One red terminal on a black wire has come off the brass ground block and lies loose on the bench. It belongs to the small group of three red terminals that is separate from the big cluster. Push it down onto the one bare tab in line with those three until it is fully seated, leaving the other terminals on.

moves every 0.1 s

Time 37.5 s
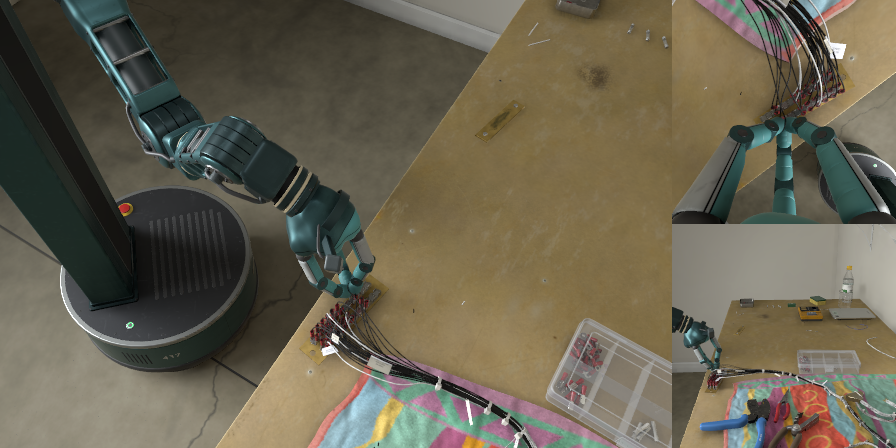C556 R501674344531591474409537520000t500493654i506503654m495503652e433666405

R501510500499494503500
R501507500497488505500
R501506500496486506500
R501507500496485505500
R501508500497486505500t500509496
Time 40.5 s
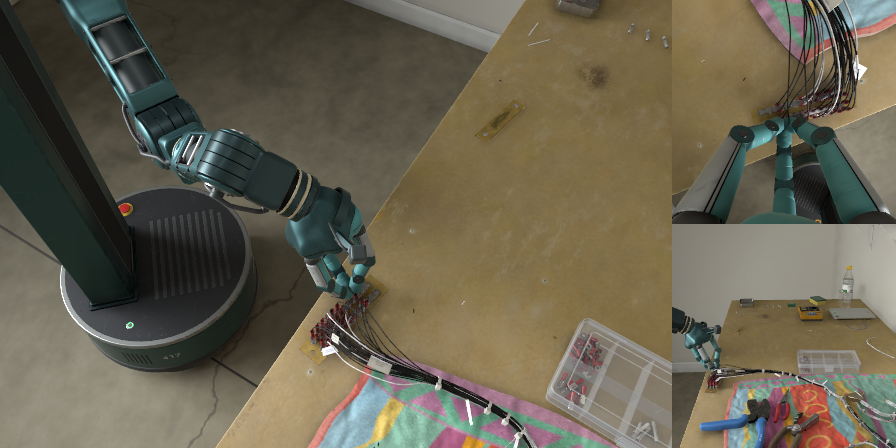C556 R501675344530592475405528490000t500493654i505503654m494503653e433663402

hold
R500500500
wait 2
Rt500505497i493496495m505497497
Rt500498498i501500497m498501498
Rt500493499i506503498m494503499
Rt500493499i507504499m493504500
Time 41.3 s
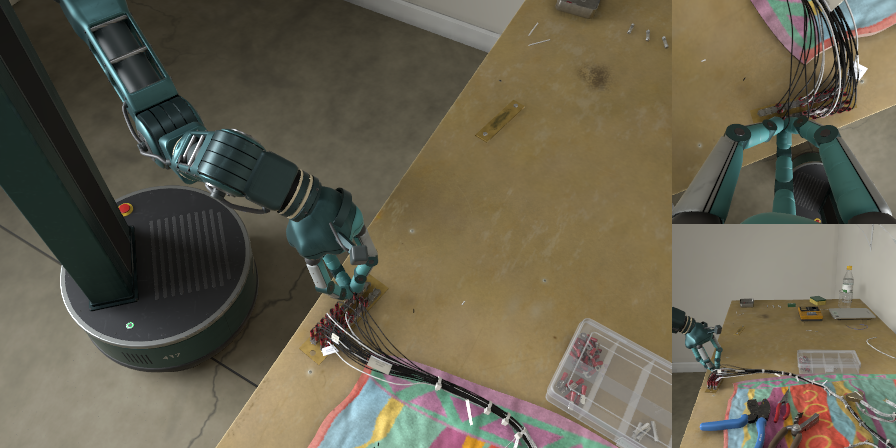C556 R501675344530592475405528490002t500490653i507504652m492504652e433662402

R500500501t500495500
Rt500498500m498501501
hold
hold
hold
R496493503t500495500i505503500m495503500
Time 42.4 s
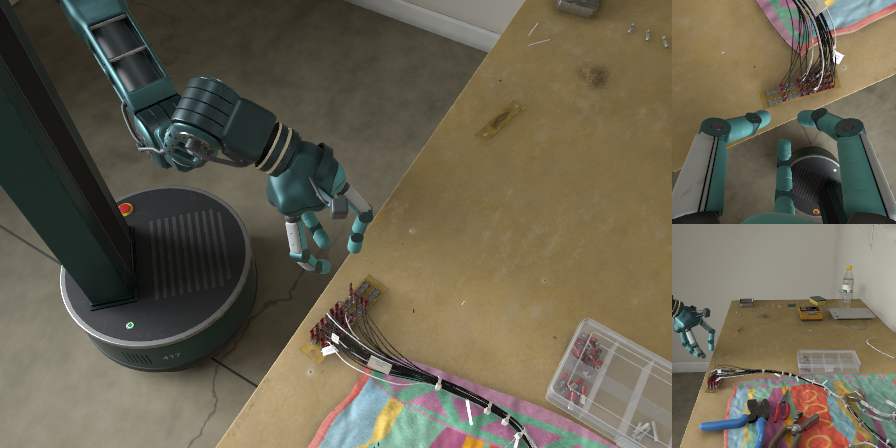C556 R494661352530592475405528490039t500472653i524514652m476514653e433661401

R493482508
hold
hold
hold
hold
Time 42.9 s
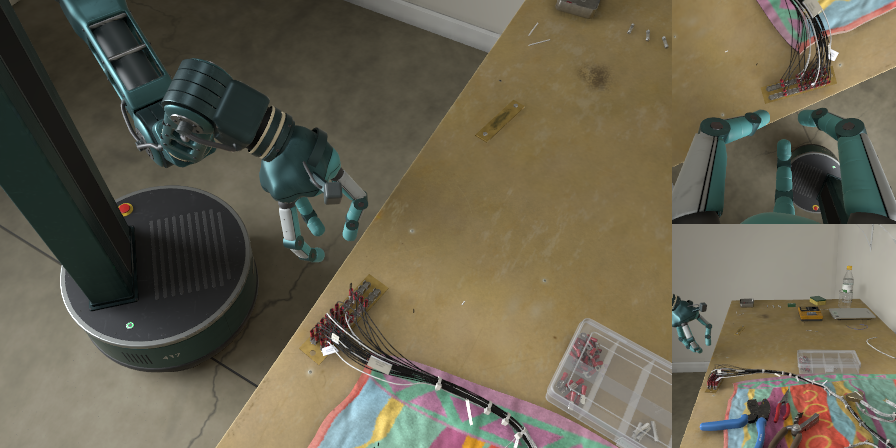C556 R493658353530592475405528490040t500472653i524514652m476514653e433660400

R505512495498495501500t500503500i498499500m503498500
R510524489496490503500t500509500i493496500m508495500
R513531486496488503500t500513500i490494500m511494500
R512528486496489503500t500504499i496498499m505497498
R509523489497491502500t500514493i482490490m519489489
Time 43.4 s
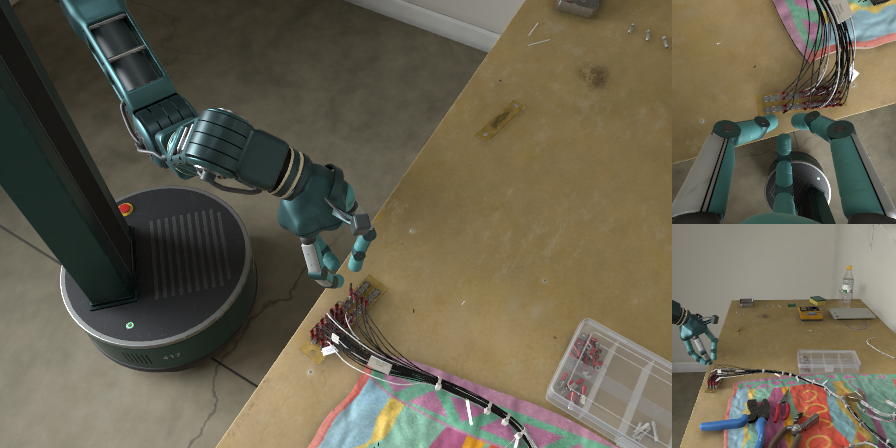C556 R499670347530592475407522472019t500482652i516509652m485508652e433660400

R507516492498494501500t500503500i497498500m503498500
R505511495499497501500t500507497i491495496m509495496
R504508496499498500500t500515491i482489487m518490487
Rt500498501i502501501m498501501
R500502498500500500500t500501500i497498499m503498499
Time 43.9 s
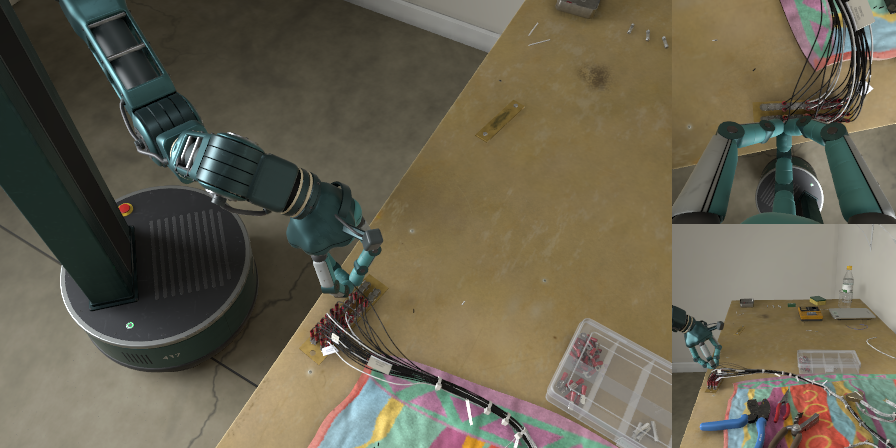C556 R501674345530592475408521467001t500490649i508504648m493504649e433659400

Rt500508497i489494494m512493493
Rt500513493i484491489m517490488
Rt500510495i487492492m514492491
Rt500512494i484491489m517490488
Rt500521486i474485477m528484475
Rt500524483i471483472m531482470
Ri470483472m531482470
hold
Rt500524482
hold
R500501500
R500503500
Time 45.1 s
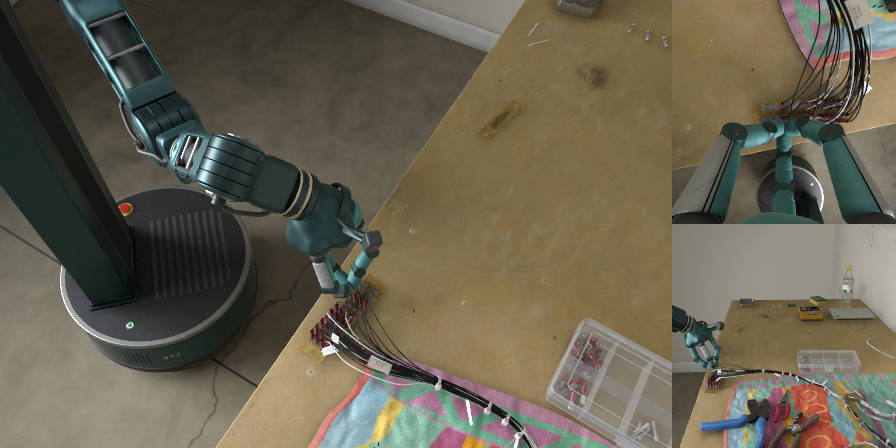C556 R501675345530592475408521468000t500494648i505503648m495503648e433659400

R500506499
R500508499
R499509498
R499509498
R500511499
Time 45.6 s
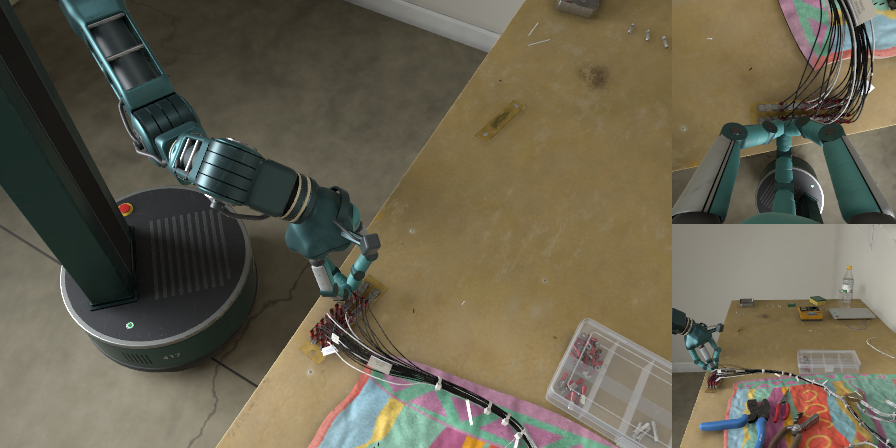C556 R500676344531592474408522468000t500494648i505503648m495503648e433660400

R500510499
R500511499
Rt500492504i507504505m496502504
Rm498501504
hold
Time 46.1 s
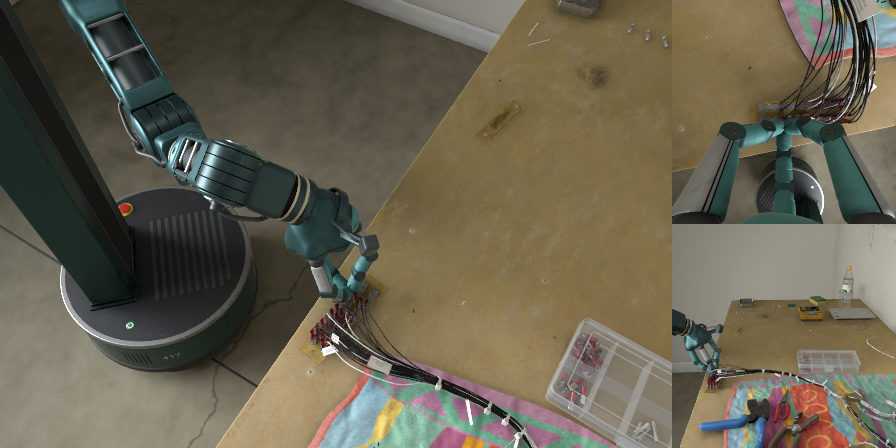C556 R500677345531592474408522467002t500490650i509505651m493504651e433660400

Rt500495503m502499502
Rm503498501
Rt500499500m504497500
Rt500507497i494496497m508496495
hold
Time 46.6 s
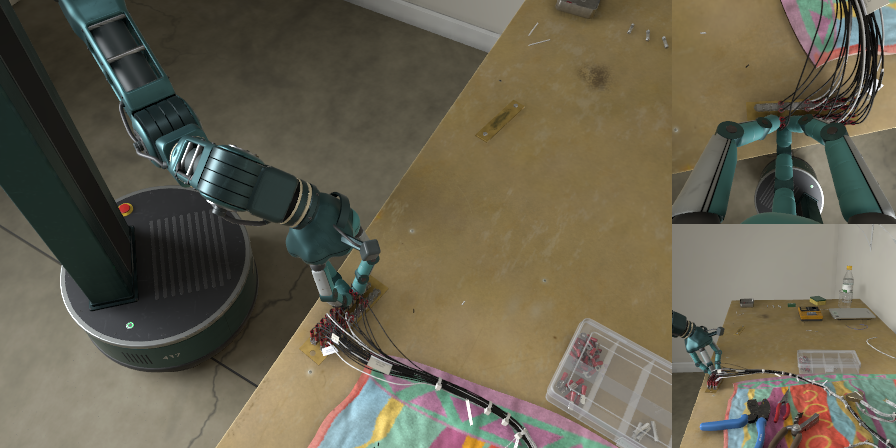C556 R500679344530592474408521468004t500486652i510506652m495503653e433661400

Ri494496497
Rt500506498i494497497m507496495
R500500500
Rt500503498i498499498m502499497
Rt500498500i503502501m494503500
Rt500495500i507504501m490506501
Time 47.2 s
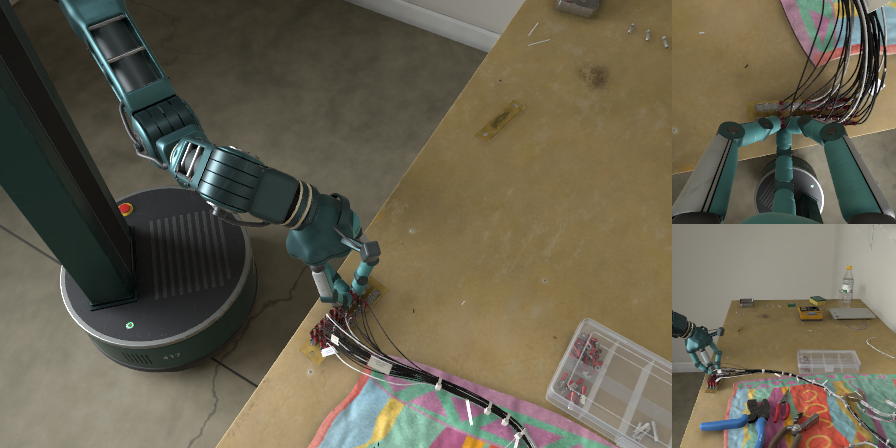C556 R500679344530592475408521468004t500487652i509505651m494504651e432661400

Rt500495501i507504502m489506502
Ri507504502m493504501
Ri506503502
hold
hold
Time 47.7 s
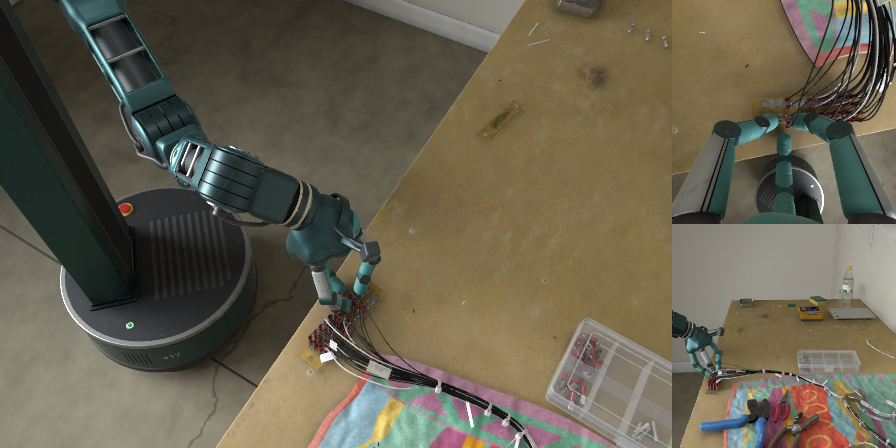C556 R500679344530592475408521468019t500483653i516509652m485509652e432661400

hold
R501496500
R501492501
R501489501
R501490501i499500500
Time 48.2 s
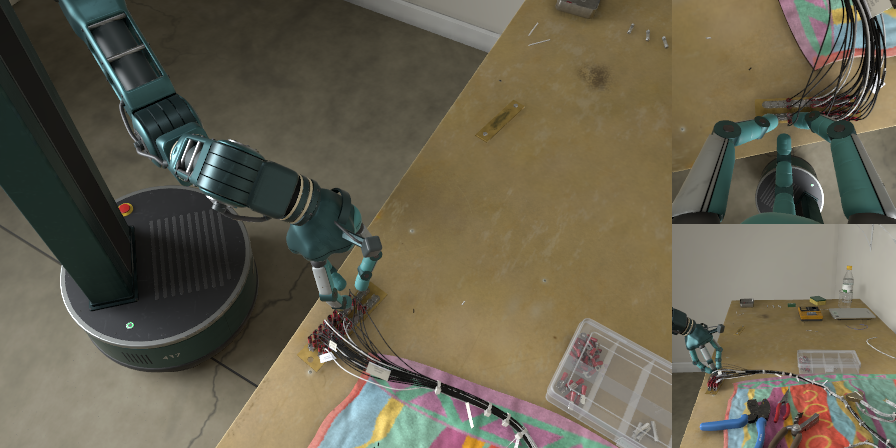C556 R501677344530592475408521468020t500483653i518510653m485509652e433660400

Ri498499500
R500498501
Ri498499499
hold
R500500499
R499500497
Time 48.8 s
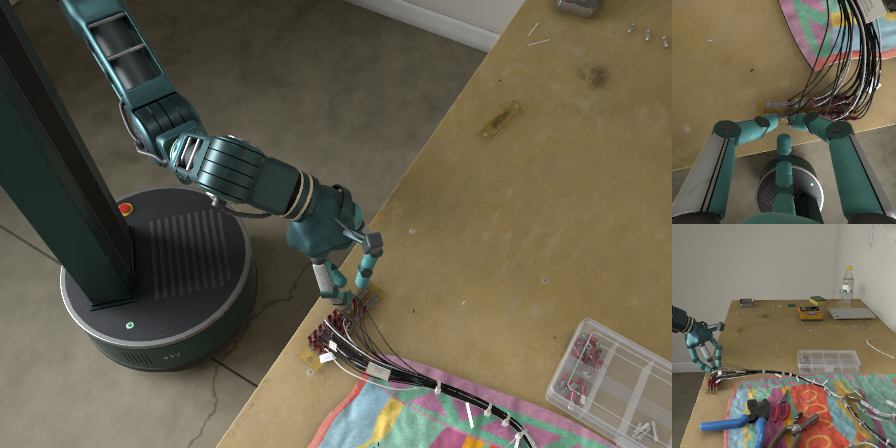C556 R501675344530592475408521468019t500482653i515509652m485509652e433659400

R498500495
R498500495
R499500495
hold
hold
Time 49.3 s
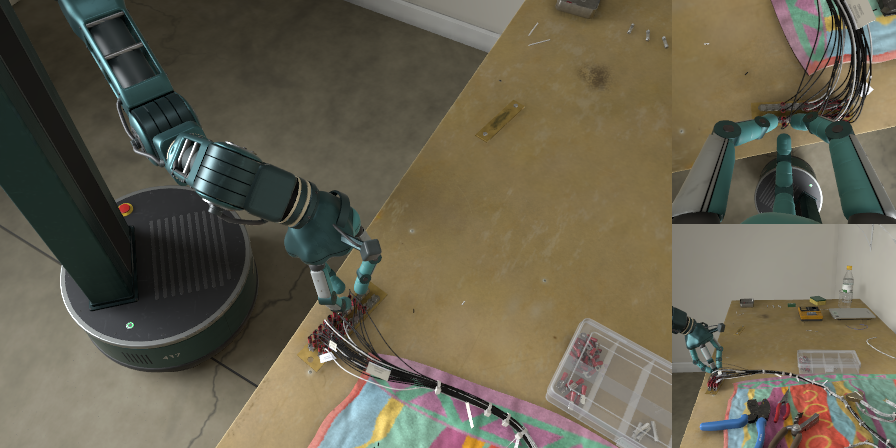C556 R500675342530592475408521468018t500482653i515509652m485509652e433657398

hold
Rt500505500i496498500m504498500
hold
Rt500506500i496498500m504498500
Rt500506500i496498500m504498500
Rt500506500i496498500m504498500
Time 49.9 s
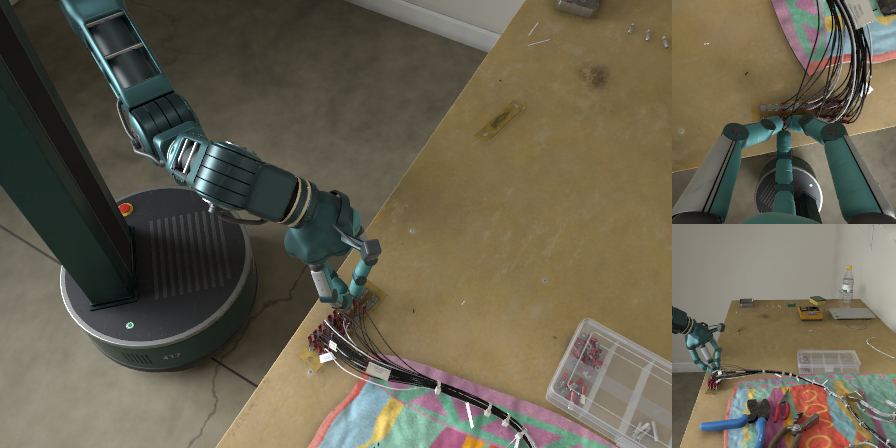C556 R500675342530592475408521468006t500490653i510506652m490506652e433657398

Rt500506500i496498500m504498500
Rt500506499i496497500m504498500
Rt500507499i495497500m504497500
Ri495497500m505497500
Ri494496499m506496499
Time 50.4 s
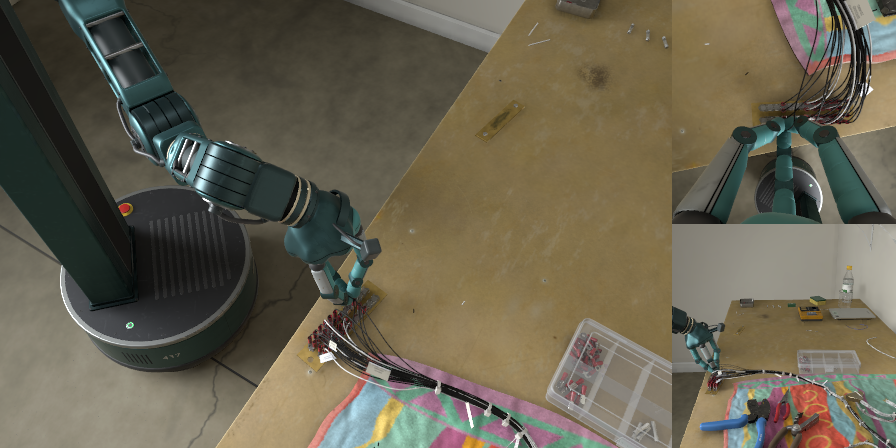C556 R500675342530592475408521468000t500494654i507504654m492505654e433657398

Rt500503498i493496498m508496498
Rt500511494i489494493m511493493
hold
hold
Rt500511495
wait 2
R499503500
R499505500
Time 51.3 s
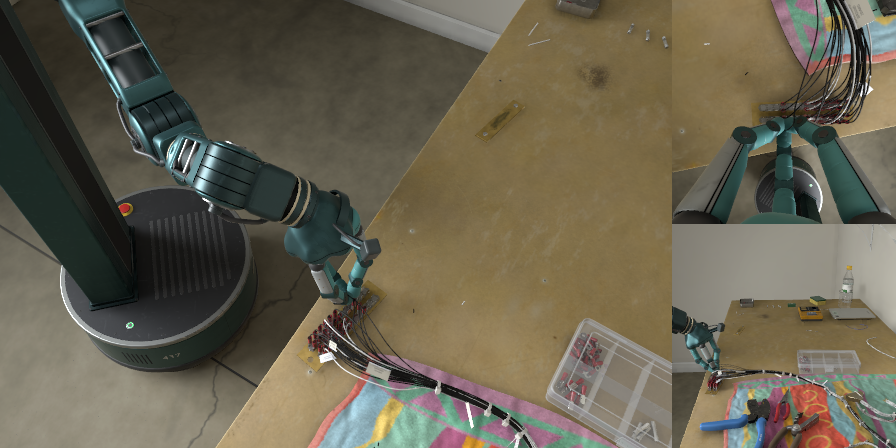C556 R500675342530592475408521468000t500494655i506504654m494504654e433657398

R499507500
R500509500
R500511499
R500513499
R499514499
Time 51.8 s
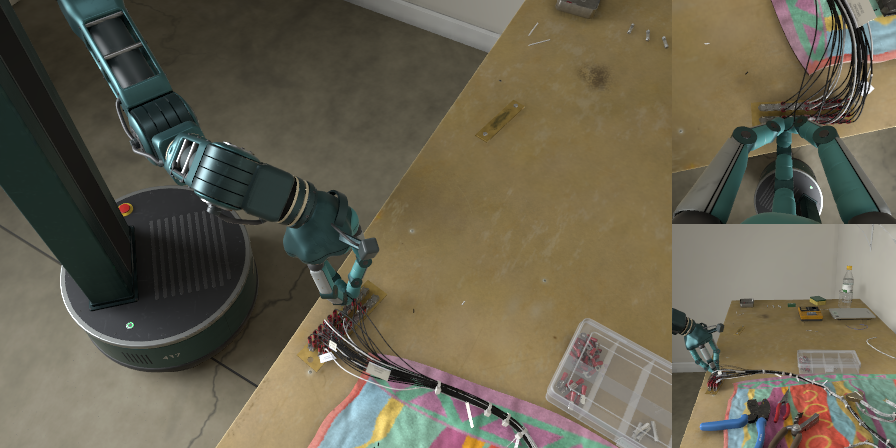C556 R500675342531591474408522467000t500494654i506504654m495503653e433658399

R499514498
hold
hold
R500509498
R500505499
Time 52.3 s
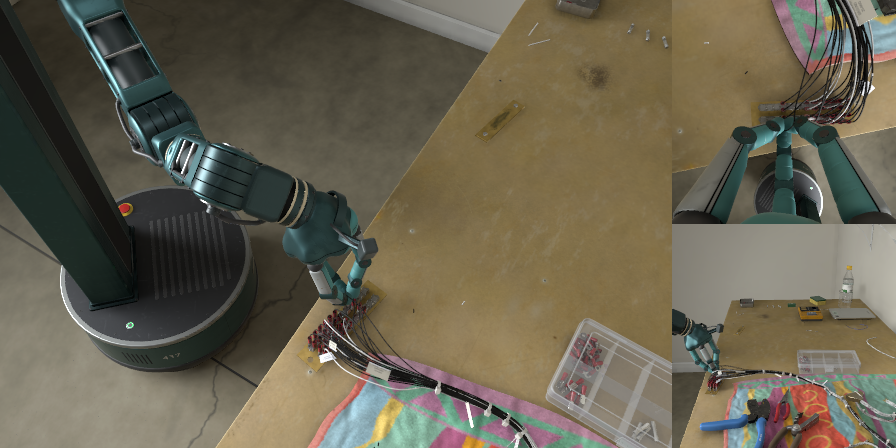C556 R500676342531591474408522467000t500494655i506504653m494503653e432658399

R500501499
R500499499
R500499500
hold
hold
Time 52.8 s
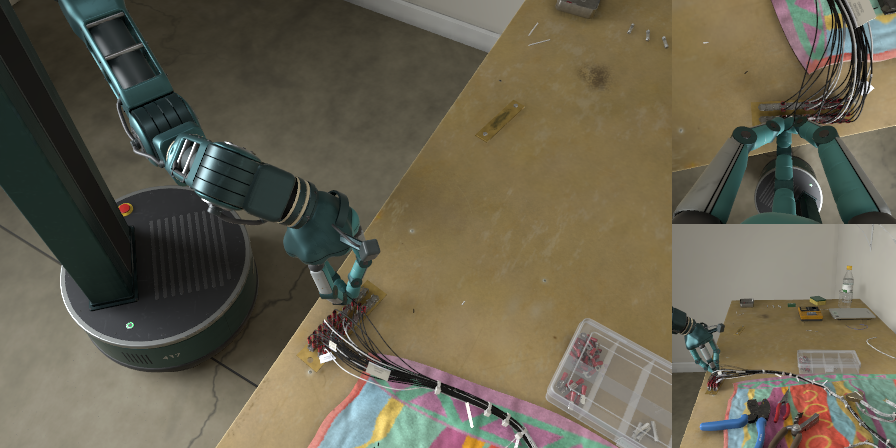C556 R500675342530592475408521468000t500494655i506504654m494503653e433658398

hold
Rt500510495i491495495m508495495
Rt500502497i497498497m502499497
Rt500494498i504503499m495503499
Rt500491498i507504499m492504500
Rt500491499i507504500
